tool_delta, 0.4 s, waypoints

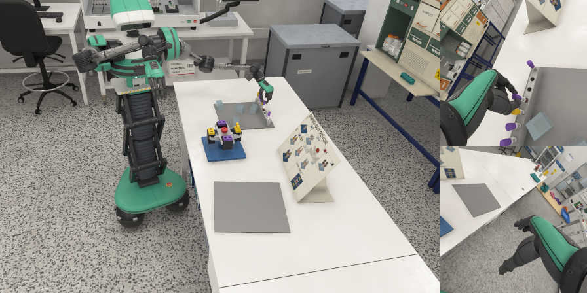R -238 791 1423, 0 100 0, 46 0 -89, 96, tips 15 -12 123, 21 106 124, 4 106 125, -13 107 122, -28 104 102. L 345 1131 1952, 1 100 1, -83 0 56, 3, tips 15 -33 124, 16 -59 125, 6 -44 71, -10 -40 63, -21 -40 56. Base. Camera 1245, 3 61 79, 100 -5 0

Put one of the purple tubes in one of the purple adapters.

R500499500500500500500 L527505420499500499497t502488497i502511496m500500495r500500495l500499497 B500499500
